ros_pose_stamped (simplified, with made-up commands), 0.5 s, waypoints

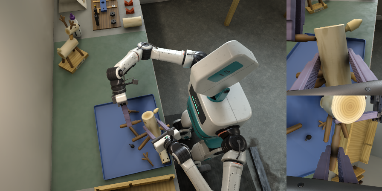R 500 15 222, -7 72 -69, 3 69 72, 16. L 392 37 192, 29 -80 -52, -94 -35 1, 62. Base. Camera 510 427 1324, -9 -44 -89, -97 23 -1
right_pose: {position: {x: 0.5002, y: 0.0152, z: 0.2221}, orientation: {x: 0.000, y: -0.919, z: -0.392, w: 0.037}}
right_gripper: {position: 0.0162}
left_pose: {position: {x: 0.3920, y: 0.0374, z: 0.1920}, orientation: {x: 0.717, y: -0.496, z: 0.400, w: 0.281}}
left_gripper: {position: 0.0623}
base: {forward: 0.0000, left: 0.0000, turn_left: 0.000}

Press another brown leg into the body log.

right_pose: {position: {x: 0.4940, y: 0.0143, z: 0.2235}, orientation: {x: 0.000, y: -0.919, z: -0.392, w: 0.037}}
right_gripper: {position: 0.0003}
left_pose: {position: {x: 0.3917, y: 0.0372, z: 0.1928}, orientation: {x: 0.717, y: -0.496, z: 0.401, w: 0.282}}
left_gripper: {position: 0.0524}
base: {forward: 0.0001, left: 0.0001, turn_left: 0.000}
